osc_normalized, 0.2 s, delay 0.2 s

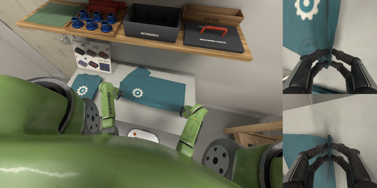R 398 -269 76, 26 0 -97, -97 0 -26, 1, tips 18 -10 145, 18 7 143, -18 8 144, -18 -9 145. L 400 330 77, 26 0 -97, -97 0 -26, 2, tips 18 10 145, 18 -8 144, -18 -10 145, -18 8 144. Base. Camera 92 17 870, 43 12 -90, 27 -96 0

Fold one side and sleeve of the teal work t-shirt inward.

[-0.083, 0.001, -0.053, 0.005, 0.073, 0.001, 1.00, 0.000, 0.000, 0.000, 0.000, 0.000, 0.000, 0.000, 0.000, 0.000, 0.000, 0.000, 0.000, -0.083, -0.001, -0.052, -0.010, 0.071, 0.001, 1.00, 0.000, 0.000, 0.000, 0.000, 0.000, 0.000, 0.000, 0.000, 0.000, 0.000, 0.000, 0.000, 0.000, 0.000, 0.000]
